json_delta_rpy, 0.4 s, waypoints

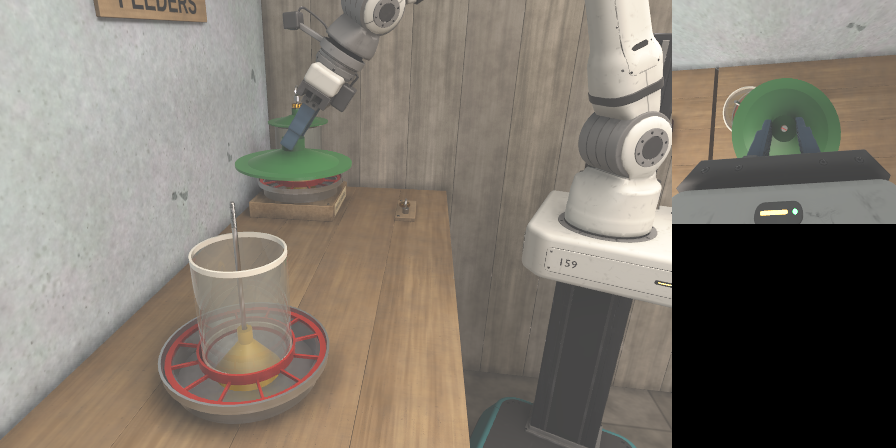R 455 -431 1149, 21 -50 -84, -92 -40 0, 33. Base. Camera 1032 21 1296, -78 -51 -37, -54 84 -1

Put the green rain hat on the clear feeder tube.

{"arm": {"position": {"x": 113.2, "y": -20.3, "z": -15.0}, "grip": 0.22}, "base": {"forward": 0.1, "left": 0.0, "turn_left": 0.0}}
